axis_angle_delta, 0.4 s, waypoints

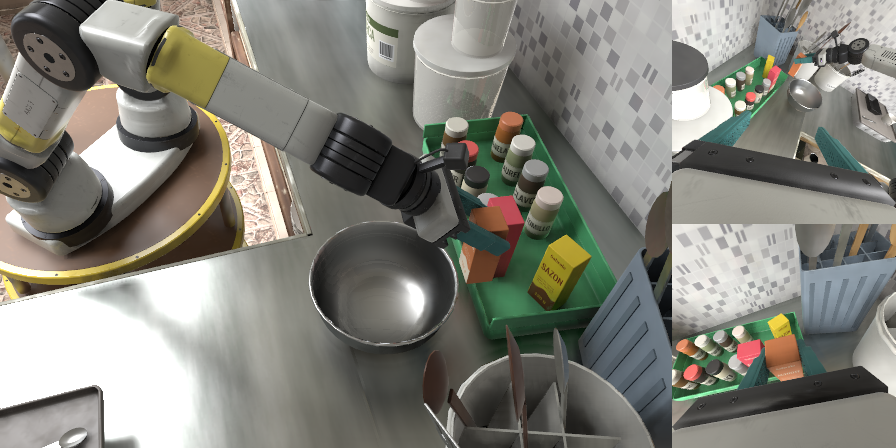R 834 28 225, 62 44 -65, 59 -81 0, 44. L 454 358 366, 58 -54 -61, -54 -82 21, 110. Camera 892 -503 846, -32 55 -77, 87 49 -1

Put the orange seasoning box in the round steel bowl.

right position: -10.5 -4.2 -1.7; rotation: -0.02 0.53 -0.85 0.7; gripper: 3.6
left position: 0.0 0.0 0.0; rotation: 0.47 -0.80 0.37 0.1
